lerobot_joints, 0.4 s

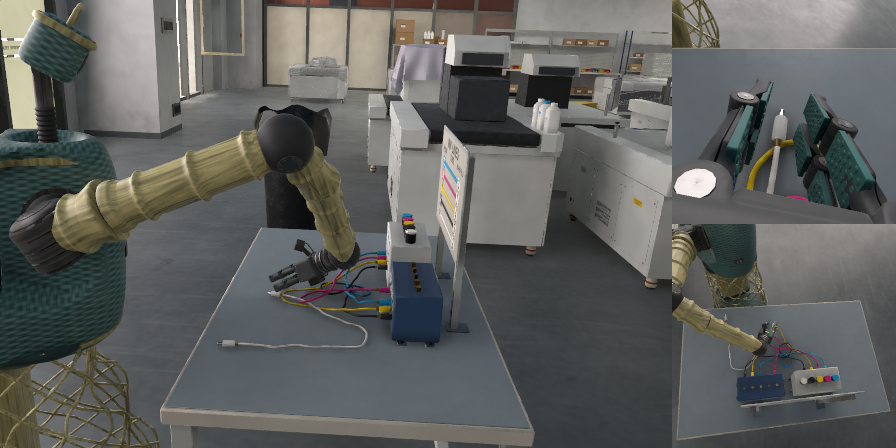R joints 118 19 32 101 12 -60 51, 609 27 62, -59 61 -53, 73 69 -1, 32. Torso joints 586. Base. Camera 264 -1497 726, 30 91 -30, 95 -30 3
{"j1.pos": 118.5, "j2.pos": 19.3, "j3.pos": 32.5, "j4.pos": 100.8, "j5.pos": 11.7, "j6.pos": -60.1, "j7.pos": 51.4, "grip.pos": 28, "t1.pos": 586.1, "forward.pos": 0.0, "left.pos": 0.0, "turn_left.pos": 0.0}

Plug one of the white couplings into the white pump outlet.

{"j1.pos": 117.8, "j2.pos": 19.5, "j3.pos": 33.0, "j4.pos": 100.7, "j5.pos": 10.9, "j6.pos": -59.7, "j7.pos": 51.9, "grip.pos": 28, "t1.pos": 585.2, "forward.pos": -0.1, "left.pos": 0.0, "turn_left.pos": 0.0}
